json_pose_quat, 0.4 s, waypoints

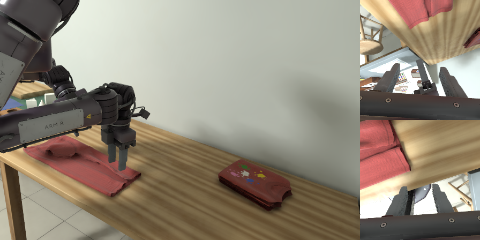R 270 -171 153, 0 0 -100, 0 -100 0, 43. L 261 -10 210, 14 -76 -63, 93 -11 34, 70. Base. Camera -122 -749 581, 69 62 -37, 69 -71 12
{"right": {"position": [0.270, -0.171, 0.153], "rotation": [0.002, -1.000, 0.000, 0.000], "gripper": 0.043}, "left": {"position": [0.261, -0.010, 0.210], "rotation": [0.384, 0.720, 0.546, -0.192], "gripper": 0.070}, "base": [0.000, 0.000, 0.000]}

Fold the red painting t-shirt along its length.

{"right": {"position": [0.270, -0.172, 0.153]}, "left": {"position": [0.336, -0.143, 0.200], "rotation": [0.331, 0.852, 0.365, -0.175]}}
